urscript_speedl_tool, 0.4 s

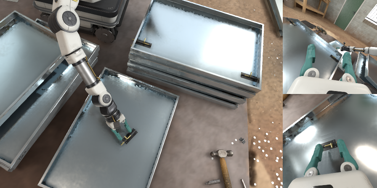R 14 882 221, 51 66 -56, -74 0 -67, 38. L 169 596 814, 21 7 -97, -96 -20 -22, 72. Camera 941, 9 90 43, 99 -10 0

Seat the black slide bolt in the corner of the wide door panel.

speedl(in_tool([-0.023, 0.001, 0.052, 0.06, 0.02, -0.04]), a=5) # right
rq_move(120) # right
speedl(in_tool([0.000, 0.000, 0.000, 0.00, 0.00, 0.00]), a=5) # left
rq_move(0) # left
